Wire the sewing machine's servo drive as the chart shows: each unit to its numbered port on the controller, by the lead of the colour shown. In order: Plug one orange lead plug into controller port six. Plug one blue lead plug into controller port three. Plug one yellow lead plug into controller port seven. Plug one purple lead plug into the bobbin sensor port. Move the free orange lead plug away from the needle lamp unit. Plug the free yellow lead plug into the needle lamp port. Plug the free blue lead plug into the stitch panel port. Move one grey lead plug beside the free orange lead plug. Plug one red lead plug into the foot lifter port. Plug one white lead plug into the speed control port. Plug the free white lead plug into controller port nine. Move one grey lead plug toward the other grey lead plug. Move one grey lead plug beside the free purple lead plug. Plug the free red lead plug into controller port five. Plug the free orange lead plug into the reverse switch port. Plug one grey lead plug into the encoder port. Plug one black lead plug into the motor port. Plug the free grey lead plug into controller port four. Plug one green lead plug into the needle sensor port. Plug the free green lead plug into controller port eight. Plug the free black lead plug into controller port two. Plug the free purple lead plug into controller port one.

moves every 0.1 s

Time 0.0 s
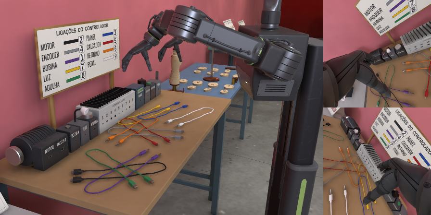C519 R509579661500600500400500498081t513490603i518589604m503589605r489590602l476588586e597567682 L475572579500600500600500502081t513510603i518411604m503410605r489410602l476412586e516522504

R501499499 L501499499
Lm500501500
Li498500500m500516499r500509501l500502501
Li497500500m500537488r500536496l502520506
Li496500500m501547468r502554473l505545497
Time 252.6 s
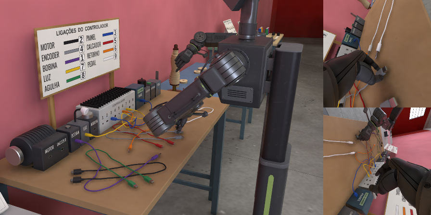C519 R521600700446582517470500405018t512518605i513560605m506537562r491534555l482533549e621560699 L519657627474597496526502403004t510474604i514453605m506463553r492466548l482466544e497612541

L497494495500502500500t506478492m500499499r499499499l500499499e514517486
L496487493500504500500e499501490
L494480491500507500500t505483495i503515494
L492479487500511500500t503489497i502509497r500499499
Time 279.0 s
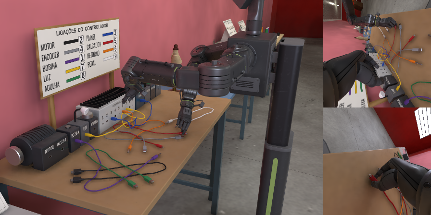C519 R525657622475597498502499400001t512529604i513549605m506537556r492533551l482533546e552582710 L465601565449582526454500411017t513482604i513440605m506464562r492466556l482467550e537560495

R502497502500487500500t502514496i502488496r500500498
R502497504500482500500t502509497i501492497m500500498l500501498
R500498507500479500500t502508498i501493498m500501499r500501499e473450476
R498499507500479501500t502509497i502491497e485474485
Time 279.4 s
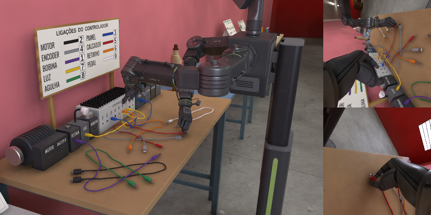C519 R525657623476597493523499403002t513529605i513550606m506537553r492534549l482534544e545570705 L465601565449582526454500411017t513482604i513440605m506464562r492466556l482467550e537560495

R498499506500479501500t501512496i502489496r500501499l500501499e501503501
R500498505500478500500t501510497i502490497
R502498506499477500500t501509497i501492497r500501499
R502499506499476500500t501510497i501490497
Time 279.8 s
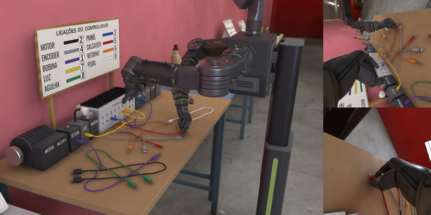C519 R525656624477597488543499410002t513529604i514550606m506538553r492534548l482535543e547573706 L465601566449582526454500411017t513482604i513440605m506464562r492466556l482467550e537560495

R501499505499476500500t501512496i501488496m500500499r499501499
R501499504500476500500t501513495i502487495r499501499
R500499505500477500500t501515495i502486494e497509492
R501500505500477500500t501513496i502487495r500501500e495506490
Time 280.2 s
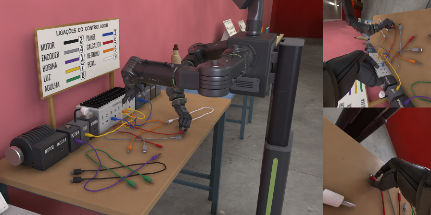C519 R525656626482597481568499427002t513529604i513549605m506538553r491535547l482535543e548579706 L465601565449582526454500411017t513482604i513440605m506464562r492466556l482467550e537560495

R500500506500477500500t500508497i501492497e494504489
R501500506500477500500t500507498i501494498m500500501e493503488
R500500505500477500500r500500501l500500501
R500500505500477500500i501493498m500500502
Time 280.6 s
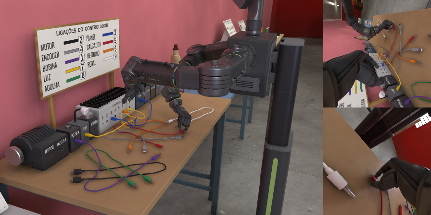C519 R525657627488597477585498447002t513529604i513550605m506538553r491536548l482535543e546580702 L465601565449582526454500411017t513482604i513440605m506464562r492466556l482467550e537560495

R500500505500477500500
R500500505500478500500
R501500504500481500500
R501502503501487500500
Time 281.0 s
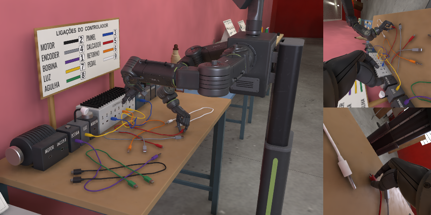C519 R525657629494596474595498469002t513529604i513550606m506538554r491536548l481535544e544581698 L465601565449582526454500411017t513482604i513440605m506464562r492466556l482467550e537560495

R501503502
R501502501501497501500
R501501501500499501500
Rt500508498i502490497l501499500
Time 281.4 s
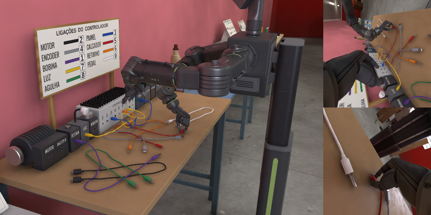C519 R525657629494597475596499473002t513529604i513550606m506538554r491536548l481535544e543582696 L466601565449582526454500411017t513482604i513440605m506464562r492466556l482467550e537560495

Rt500510497i502489496m500500499
Rt500511496i502487495r500500499l500500499
Rt500509497i501489496
Rt500504499i501496499l500501500
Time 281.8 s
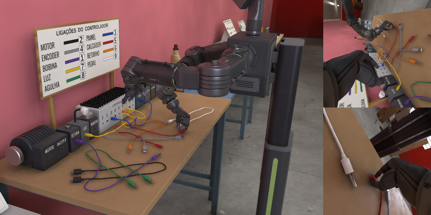C519 R525657629494597475596499473002t513529604i513550605m506538554r492536547l481535543e543582696 L465601565449582526454500411017t513482604i513440605m506464562r492466556l482467550e537560495

Rt500499500i500501500m500500501r500500501l500500501
Ri500502500r500500501
Rt500498500i500502500
Rt500497500i500502500
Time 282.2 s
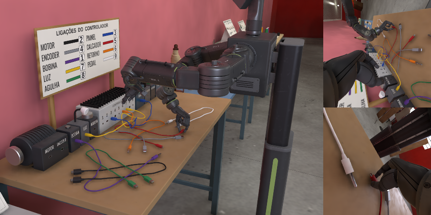C519 R525657629494597475596499473004t512528604i513552605m506538555r492536548l481535544e543582696 L465601565449582526454500411017t513482604i513440605m506464562r492466556l482467550e537560495

Rt500494500i500505500m500500501
Rt501489500i500510500m500498503r500499503l500500501
Rt501488500i500511500m500500503l501498503
Rt501490500i500509500m499500505r500500503l501499503
